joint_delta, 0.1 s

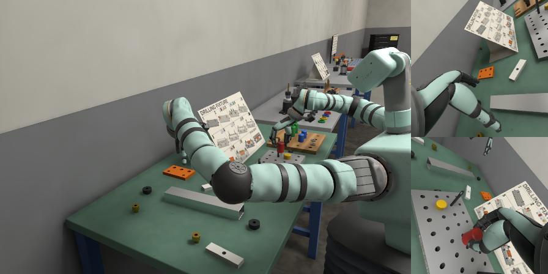R joints 90 54 -54 117 101 -89 64, 488 -37 136, 0 -1 -100, 71 71 -1, 23, tips 13 20 105, 20 55 106, 6 56 105. L joints 74 89 -39 86 129 -86 13, 570 393 194, 0 0 -100, -87 50 0, 81, tips 13 10 103, 18 -89 104, 3 -90 105. Torso joints 173. Base. Camera -171 914 589, 72 -61 -34, -66 -75 -4

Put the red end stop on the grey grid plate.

R560426455494471474620485t501513497i499493498m500494498 L499500500500500501499500
